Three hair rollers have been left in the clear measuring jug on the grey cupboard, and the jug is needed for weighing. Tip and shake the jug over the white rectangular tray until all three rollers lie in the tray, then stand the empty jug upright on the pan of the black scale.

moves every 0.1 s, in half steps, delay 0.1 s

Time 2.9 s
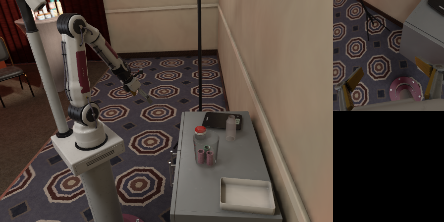C530 R454679603534588534567503426144

hold
R503500495500504500500
R511500488500510502500
R523502475498518501500
R531502465497524503500
R541504452495532503500
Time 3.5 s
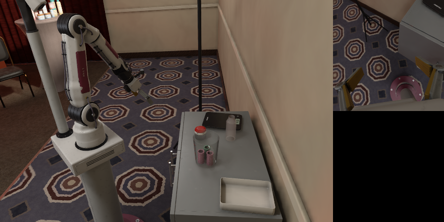C530 R456679600536588531562503421144

R549502444495538503500
R555504435493544502500
R561502429494546500500
R565502421492546498500
R568500416489546495500
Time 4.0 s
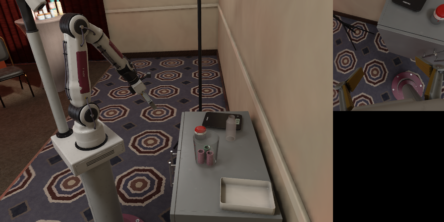C530 R468680587541590516535501406144

R569500412487546495500
R572498411487546493500
R572498409488546489500
R571498406487546486500
R571496406485544486500
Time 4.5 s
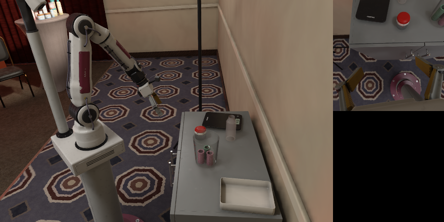C530 R483680568546588494501493400144

R571496404485544484500
R569494404488544483500
R567494403488544481500
R565494405488542481500
R564494407491542479500
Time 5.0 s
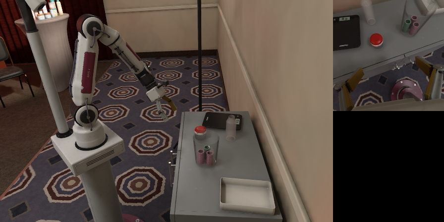C530 R498679546550581470467486407144

R560494410493542478500
R557492413494542476500
R551492418496540476500
R548492423496538476500
R542492432497536479500
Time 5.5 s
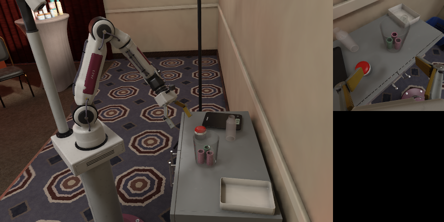C530 R510678527550572451438490422144

R535492441499532479500
R529492451500526482500
R522496462499520485500
R514496477498512491500
R507498489499506496500
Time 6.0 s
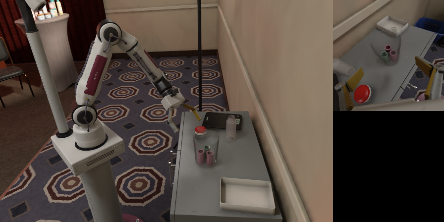C530 R517677515547565441422499437144

hold
R500500500
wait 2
R503504497
R508510492
R520522478
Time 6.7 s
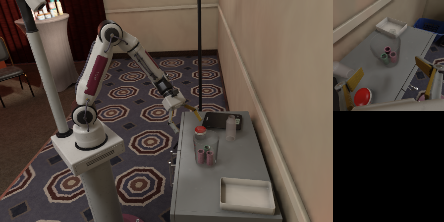C530 R518677514547564440421500438144

R534534461
R546548446
R552558439
R550562438
R547560444
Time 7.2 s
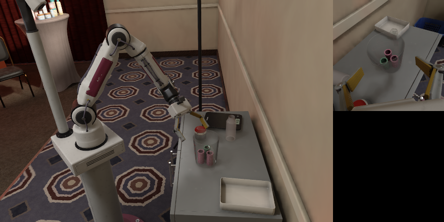C530 R525684506547565440421500439144

R539552450
R533544459
R524532471
R515522481
R509510490
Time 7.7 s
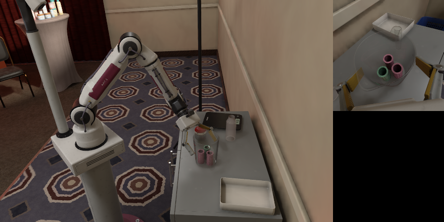C530 R533696495547565440421500439144

hold
R502500499
hold
hold
R500500500500500500461
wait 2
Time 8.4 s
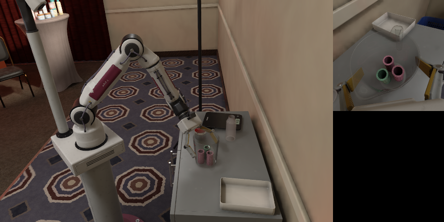C530 R535697494547564440421500438144

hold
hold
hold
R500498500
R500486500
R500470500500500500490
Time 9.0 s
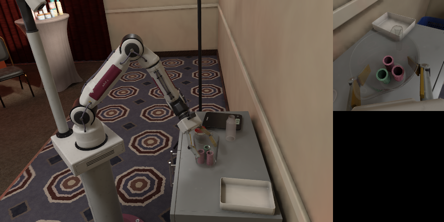C530 R535697494547564440421500438110

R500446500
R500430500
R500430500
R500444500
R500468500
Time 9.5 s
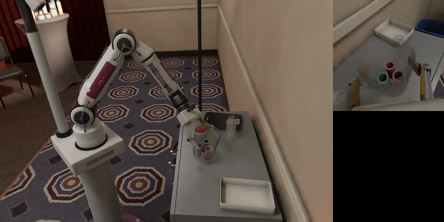C530 R535685494547565440421500438112

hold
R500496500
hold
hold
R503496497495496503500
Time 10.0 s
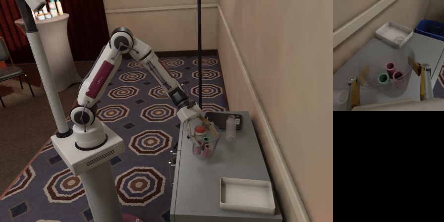C530 R535682494547564440421500438112

R507492489490490506500
R513488481485482511500
R515486471482476514500
R519482464477472517500
R523480456475468518500
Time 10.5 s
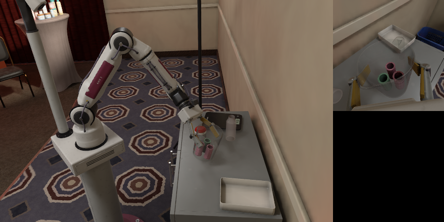C530 R537680490549562439429489431112

R527478451472468520500
R529476443472468520500
R530476437472468520500
R529476431472468522500
R530478427472470522500
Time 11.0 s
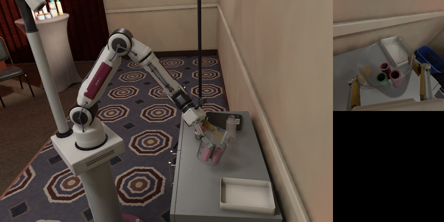C530 R543676478555558440451464421112

R529480423472470522500
R528484418474470522500
R525488416473470524500
R524496413473472526500
R522502411473472526500
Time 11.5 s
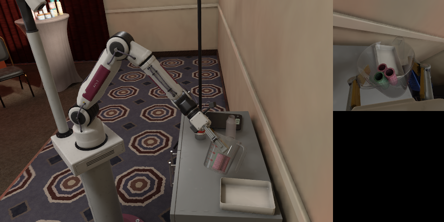C530 R549672461558556441479441422112

R521508406473472526500
R517512405473472526500
R515516407473472526500
R512518408473472526500
R512522410473472526500
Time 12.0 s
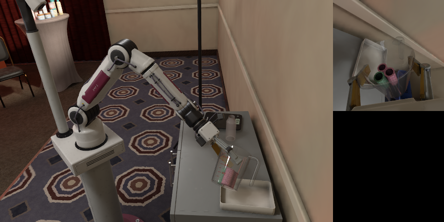C530 R553675440559557443508425435112

R510524412473472526500
R508526418473472526500
R507526421473472526500
R505528431473472526500
R503528437473474526500
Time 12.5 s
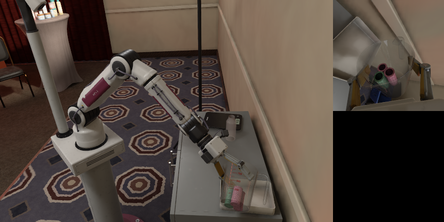C530 R555680422560557444537418456112

R502528449473474524500
R504530460476476523500
R503526472481480518500
R502524482486486513500
R500516492492492508500
